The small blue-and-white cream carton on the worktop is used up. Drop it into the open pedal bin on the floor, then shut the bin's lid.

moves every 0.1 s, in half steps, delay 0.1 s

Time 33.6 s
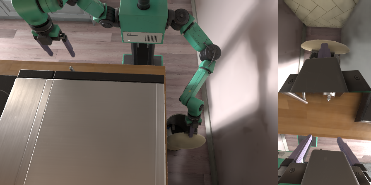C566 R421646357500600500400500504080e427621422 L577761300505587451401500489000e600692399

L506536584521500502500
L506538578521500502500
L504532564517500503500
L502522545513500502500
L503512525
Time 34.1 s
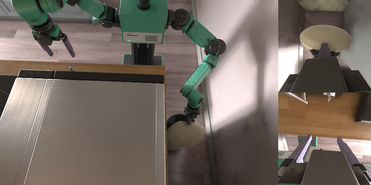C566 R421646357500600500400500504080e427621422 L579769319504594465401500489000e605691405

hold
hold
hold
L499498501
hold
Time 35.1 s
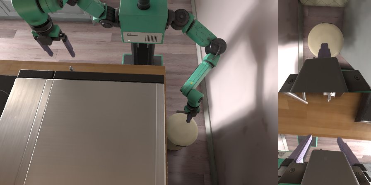C566 R421646357500600500400500504080e427621422 L579770321504594467401500489000e606691406

L500440511500500500540
L498428516501500501540
L500422514500500500540
L498428513500500500500
L498442510
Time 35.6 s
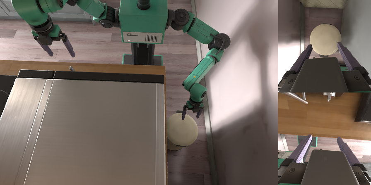C566 R421646357500600500400500504080e427621422 L579753323504594467401500489080e610685410

L499458507
L499478504
hold
hold
hold
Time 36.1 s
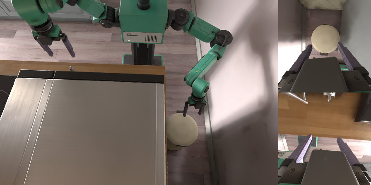C566 R421646357500600500400500504080e427621422 L579746324504594467401500489080e610683411

hold
hold
hold
hold
hold
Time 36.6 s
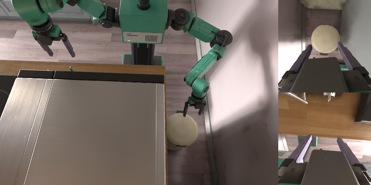C566 R421646357500600500400500504080e427621422 L579746324504594467401500489080e610683410

hold
hold
hold
hold
hold
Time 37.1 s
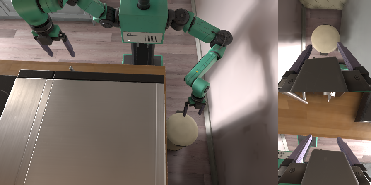C566 R421646357500600500400500504080e427621422 L579746324504594467401500489080e610683410

done
